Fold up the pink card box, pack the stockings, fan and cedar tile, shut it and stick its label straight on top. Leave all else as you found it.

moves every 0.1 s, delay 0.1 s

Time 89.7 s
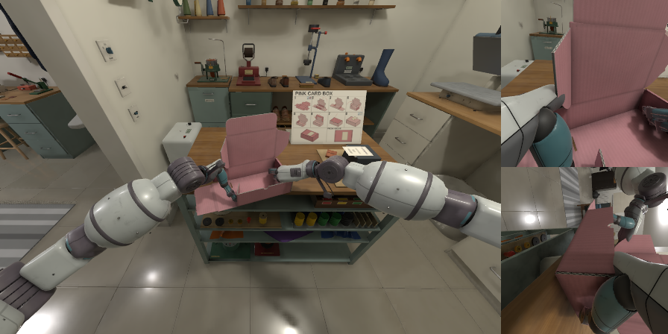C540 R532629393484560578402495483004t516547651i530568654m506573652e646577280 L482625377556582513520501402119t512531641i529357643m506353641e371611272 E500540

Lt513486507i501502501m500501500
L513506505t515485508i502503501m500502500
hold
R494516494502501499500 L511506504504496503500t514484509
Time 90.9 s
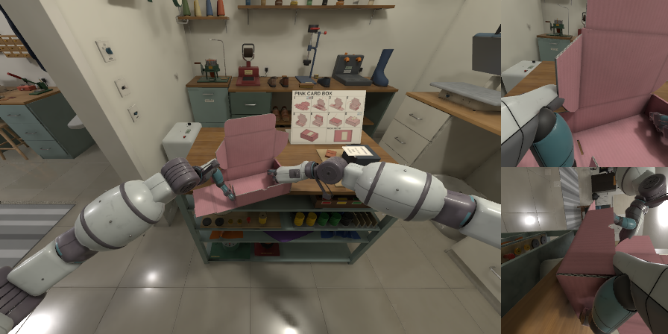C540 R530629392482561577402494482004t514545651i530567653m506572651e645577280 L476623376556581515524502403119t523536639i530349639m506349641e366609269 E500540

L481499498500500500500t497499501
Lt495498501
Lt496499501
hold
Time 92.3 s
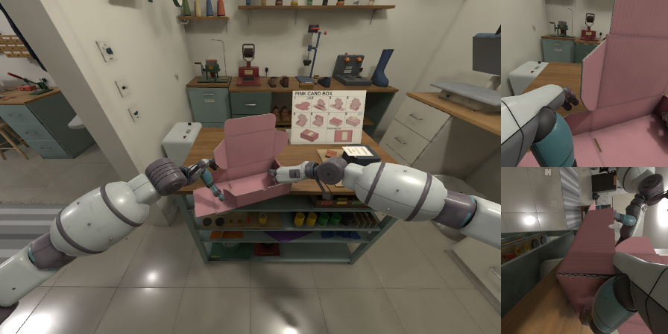C540 R530629392482561577402495482004t514545651i530567653m506572651e646577280 L468622374556581516525502403119t521536639i530350639m506349641e360606264 E500540

L474502490499497500500t500490506i500510508m500506504e481486481
L474501489498497500500t500491505i500506504m500506504
L477500488498496500500i500506504m500506505
L481501487499496500500t500496502i500507504m500509506
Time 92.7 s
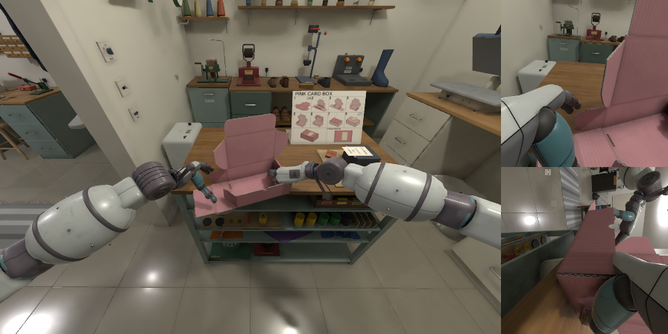C540 R530629392483561577402495482004t514545651i530567653m506572651e646577280 L459622370555582517528501404119t521526645i530358647m506357646e353601257 E500540

L489500486500496500500t500495503i500510506m500510506
L496501486500497500500t500493504i500510505m500511504
L501500487500496500500t500493504i500511504m500511502
L503500487500496501500t500492504i500511502m500511501
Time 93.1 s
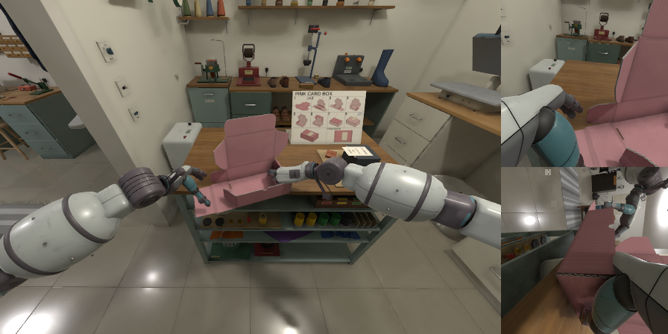C540 R530629392482561577402495482004t514545651i530567653m506572651e646577280 L453622363554582520534500406119t521518650i529370653m506371654e349599250 E500540

L505501486501497501500t500491503i500508501m500511500
L507504484503498502500t500490502i500505500m500505500
L509508484506498502500t500489501i500505500m500505500
L512512484509499503500t501490500m500504500e503512487
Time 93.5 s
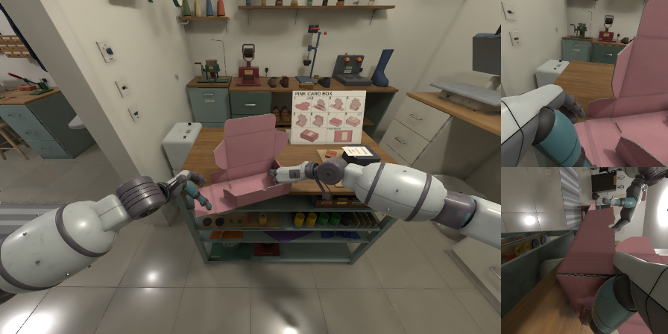C540 R530629392483561577402495482004t514545651i530567653m506572651e646577280 L456622357552582525538504408105t521507653i529381655m506382654e349602246 E500540

L512515486510500504500t500499500i500501500m500501500e504514486
L510516489511500504500t500492501i500510501m500506500
L508517493511500504500t500501499i501502500m500501500
L506517498510501503500
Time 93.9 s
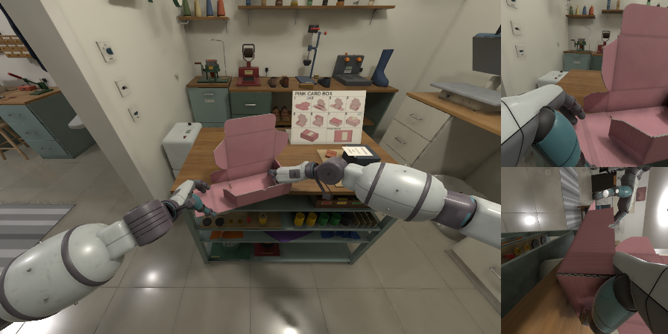C540 R530629392482561577402495482004t514545651i530567653m506572651e645577280 L459626352548580536538518409094t521500655i529386655m506386655e350606241 E500540

L500512508507502502500t500503498
L494506516503503501500t500495500i500504500m500502500
L490502522500505500500t500498500i500499500m500499500
L489502522499507500500
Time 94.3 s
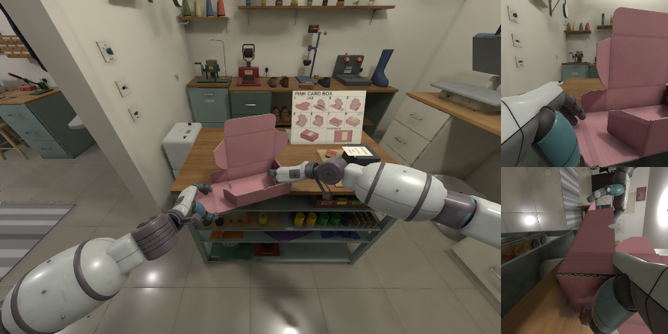C540 R530629392483561578402495482004t514545651i530567653m506572651e645577280 L459630355546578543534528411090t521499653i530388655m506387654e351608239 E500540

L489501523500507499500
L489501523500507500500e490481510
R499516499 L490502524500508500500t499494501
L491501525500508500500t498493501
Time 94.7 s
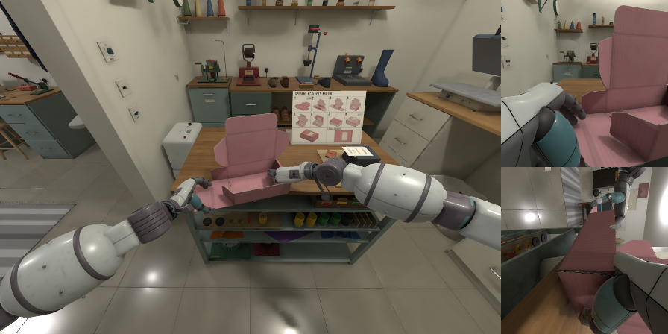C540 R531629392486560579401496485004t515545652i530567653m506571651e646577280 L456630363550578537525528407098t522504652i530385655m506386654e348601243 E500540

L491501525500508500500t498493501
L491501523500507500500t499489501i500503500m500502500
L493502517t499485502i499506501m500504500
Lt499481502i499508501m499505500
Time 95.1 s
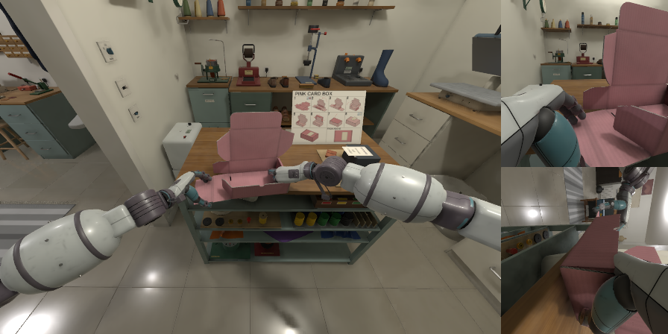C540 R532629393489559580401499486004t517544652i530567653m506570650e645578280 L454630370554578533516529406098t523505652i530386655m507385654e346597246 E500540

Lt498483501i500505500
Li500501500m499504500
L498502504t498483501i500501500m499505500
R494518495499498505500 L498499499t499471501i500509500m499509500
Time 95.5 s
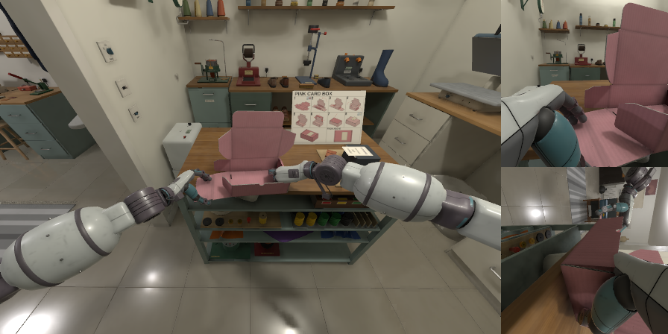C540 R532629393489559580401501486005t517543652i530567653m506569650e645577281 L453630371554577533515529406091t524501653i530393655m507385654e346596247 E500540

R493519495499499505500 L499494494t500460498i500517499m499513499
R493520495499500505500 L499484498498501500500t500463497
R493520495500499504500 L498477506495500499500t502467494i500514497m499520498e493479511
L497479516489499498500t503477495i500511498m499522499
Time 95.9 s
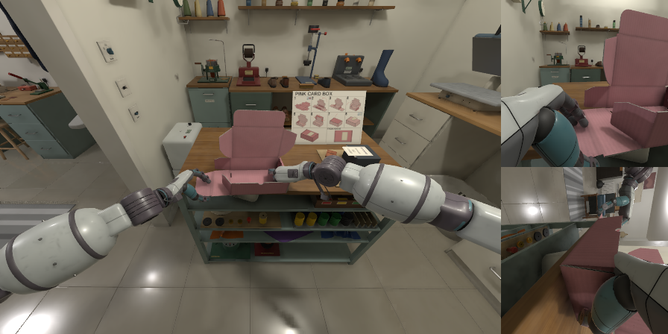C540 R532629393492561579400497492004t516544652i529567653m506569650e645580280 L453627369554577533515530406060t520478654i530408655m507389654e345595245 E500540

L496488523483497498500t503485497i500504499m499519499
L496497528479497497500t502496499i500495501m500508500
R495520495502495500500 L497502530479498497500t500509502i500490502m500499502
L497504534484500498500t501510500i500488501m500493502
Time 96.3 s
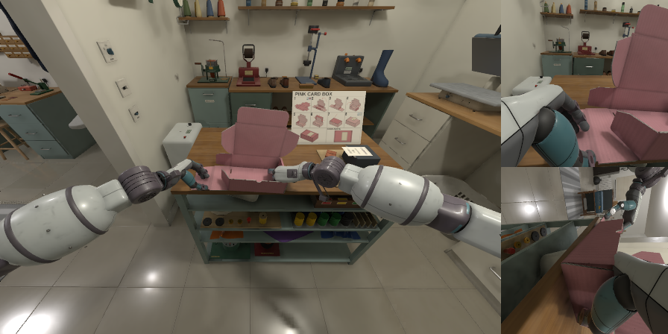C540 R532629393493561579400497493005t518543652i529567653m506569650e645581280 L451621375555581521519512403041t520473653i530415653m506409653e346588256 E500540

L497504532490501500500t503508500i500489501m500490502
Lt501509500i500489500m500490500
L501501506t500509500i500490500m500491500
Lt500505500
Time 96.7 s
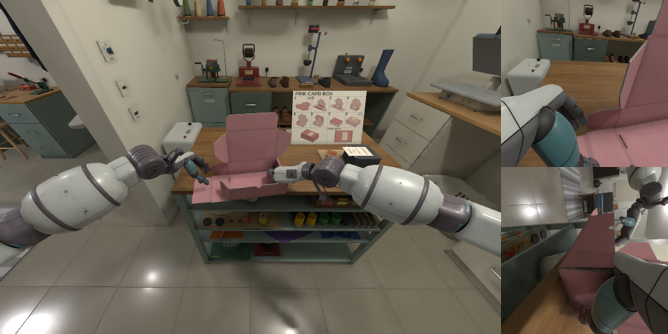C540 R530629392491562578400496491003t516545652i529568653m506571650e645580280 L450622384557582507518496402069t522487653i530398655m506397655e351588266 E500540

hold
hold
R501502502500500500500
hold
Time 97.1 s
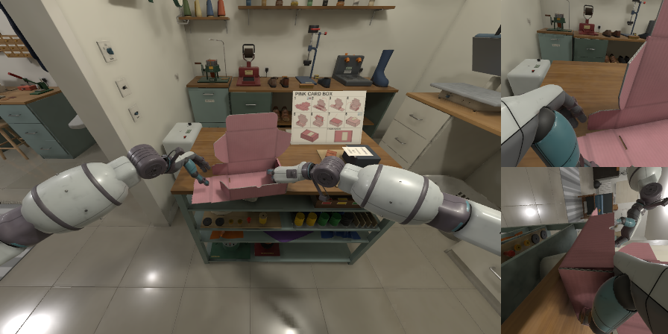C540 R530629392491562578400497491003t516546652i529568653m506571650e645580280 L450622384557582508518497402077t522491653i530394655m506393655e351588266 E500540

R500503502
hold
L500500500
R500505500502499499500 L501501503500501500500
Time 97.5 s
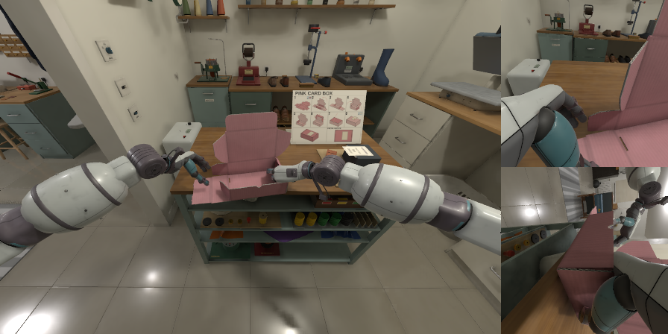C540 R530629392491562578400496491004t517546652i530569654m506572651e644580279 L450622384556582508518497402077t522491653i530394655m506393655e350588265 E500540

R503512501507496499500 L506502512499503500500
R505516502510494498500 L512503518499505499500
R506517503508495498500 L518504516499505499500
R505519504 L520505508499504500500
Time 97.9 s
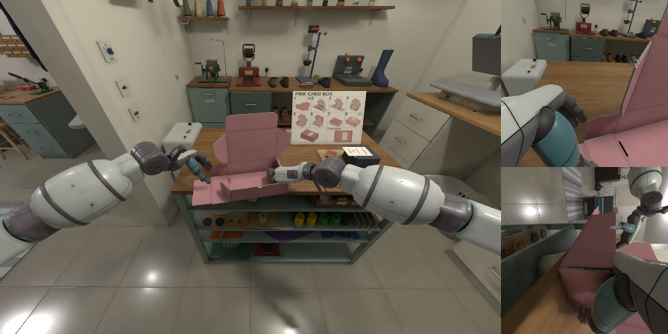C540 R531629393488558581401498487004t517546652i530569654m506572651e645579280 L454622389558582504514496401077t522491653i530393655m506393655e355590272 E500540

L520505499
L515504492
L512503488500498500500
L511503486501496500500
